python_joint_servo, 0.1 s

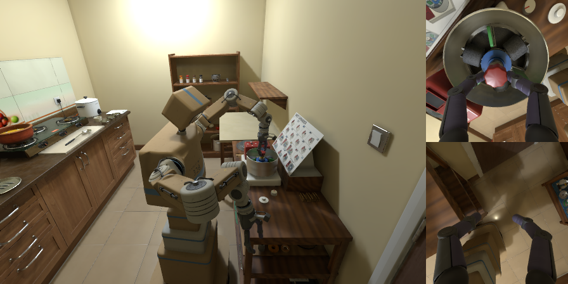R joints 123 48 -110 127 -84 -3 -78, 397 -340 142, 31 -14 -94, -42 -91 0, 57, tips 0 -37 146, 0 37 146. L joints 135 24 -135 87 -67 39 -154, 452 290 194, 1 0 -100, -51 -86 0, 32, tips 0 23 146, 0 -26 146. Torso joints 407. Base. Camera 337 -877 822, -16 89 -43, 99 16 -4
right.servo_j([2.141, 0.838, -1.925, 2.223, -1.466, -0.051, -1.369])
right.gripper.move(0.057)
right.move_thumb(0.000, -0.037, 0.146)
right.move_index(0.000, 0.037, 0.146)
left.servo_j([2.355, 0.411, -2.354, 1.518, -1.163, 0.674, -2.687])
left.gripper.move(0.032)
left.move_thumb(0.000, 0.023, 0.146)
left.move_index(0.000, -0.026, 0.146)
torso.move(0.407)
base.move(0.000, 0.000, 0.000)

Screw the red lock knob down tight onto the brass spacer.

right.move_thumb(0.000, -0.038, 0.146)
right.move_index(0.000, 0.036, 0.146)
left.servo_j([2.357, 0.408, -2.362, 1.518, -1.153, 0.680, -2.736])
left.gripper.move(0.018)
left.move_thumb(0.000, -0.003, 0.135)
left.move_index(0.000, 0.013, 0.127)
